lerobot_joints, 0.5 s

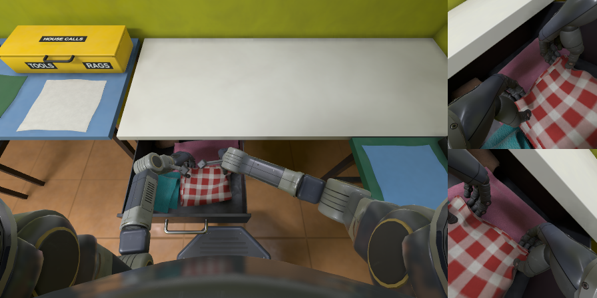R joints 21 29 -91 67 8 -53 61, 426 -1 651, -19 1 -98, 97 14 -19, 26, tips 15 26 124, 21 67 125, 4 67 125, -12 68 121, -27 70 109. L joints 11 -1 -6 75 30 -53 -31, 412 140 650, -19 -22 -96, -94 31 11, 26, tips 15 -26 124, 21 -67 125, 4 -68 125, -13 -68 121, -27 -70 109. Torso joints 602. Base. Head 0 62. Camera 97 0 1444, 47 0 -88, 0 -100 0
{"right_j1.pos": 21.4, "right_j2.pos": 29.4, "right_j3.pos": -90.5, "right_j4.pos": 67.3, "right_j5.pos": 8.4, "right_j6.pos": -53.3, "right_j7.pos": 61.0, "right_grip.pos": 28, "right_thumb_x.pos": 14.9, "right_thumb_y.pos": 25.8, "right_thumb_z.pos": 124.1, "right_index_x.pos": 21.1, "right_index_y.pos": 67.2, "right_index_z.pos": 125.0, "right_middle_x.pos": 4.0, "right_middle_y.pos": 67.5, "right_middle_z.pos": 125.3, "right_ring_x.pos": -12.2, "right_ring_y.pos": 68.0, "right_ring_z.pos": 121.5, "right_little_x.pos": -27.5, "right_little_y.pos": 70.1, "right_little_z.pos": 108.9, "left_j1.pos": 10.8, "left_j2.pos": -1.2, "left_j3.pos": -5.5, "left_j4.pos": 74.9, "left_j5.pos": 29.8, "left_j6.pos": -52.9, "left_j7.pos": -31.5, "left_grip.pos": 27, "left_thumb_x.pos": 14.9, "left_thumb_y.pos": -26.0, "left_thumb_z.pos": 124.5, "left_index_x.pos": 20.8, "left_index_y.pos": -67.0, "left_index_z.pos": 125.1, "left_middle_x.pos": 3.9, "left_middle_y.pos": -67.6, "left_middle_z.pos": 125.2, "left_ring_x.pos": -12.6, "left_ring_y.pos": -68.0, "left_ring_z.pos": 121.3, "left_little_x.pos": -27.5, "left_little_y.pos": -69.7, "left_little_z.pos": 109.5, "t1.pos": 602.3, "forward.pos": 0.0, "left.pos": 0.0, "turn_left.pos": 0.0, "pan.pos": -0.1, "tilt.pos": 62.0}

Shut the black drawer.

{"right_j1.pos": 27.4, "right_j2.pos": 28.1, "right_j3.pos": -94.6, "right_j4.pos": 73.8, "right_j5.pos": -0.3, "right_j6.pos": -53.8, "right_j7.pos": 64.6, "right_grip.pos": 28, "right_thumb_x.pos": 15.0, "right_thumb_y.pos": 25.7, "right_thumb_z.pos": 123.9, "right_index_x.pos": 21.3, "right_index_y.pos": 68.0, "right_index_z.pos": 124.7, "right_middle_x.pos": 3.9, "right_middle_y.pos": 67.5, "right_middle_z.pos": 124.9, "right_ring_x.pos": -12.1, "right_ring_y.pos": 68.1, "right_ring_z.pos": 121.5, "right_little_x.pos": -27.6, "right_little_y.pos": 70.3, "right_little_z.pos": 109.1, "left_j1.pos": 11.4, "left_j2.pos": -3.9, "left_j3.pos": -4.8, "left_j4.pos": 79.9, "left_j5.pos": 33.6, "left_j6.pos": -49.8, "left_j7.pos": -34.0, "left_grip.pos": 28, "left_thumb_x.pos": 14.8, "left_thumb_y.pos": -25.9, "left_thumb_z.pos": 124.3, "left_index_x.pos": 21.0, "left_index_y.pos": -67.9, "left_index_z.pos": 125.4, "left_middle_x.pos": 3.9, "left_middle_y.pos": -68.5, "left_middle_z.pos": 125.7, "left_ring_x.pos": -12.5, "left_ring_y.pos": -67.6, "left_ring_z.pos": 122.1, "left_little_x.pos": -27.6, "left_little_y.pos": -69.4, "left_little_z.pos": 109.5, "t1.pos": 602.3, "forward.pos": 0.0, "left.pos": 0.2, "turn_left.pos": 0.0, "pan.pos": -0.1, "tilt.pos": 61.9}
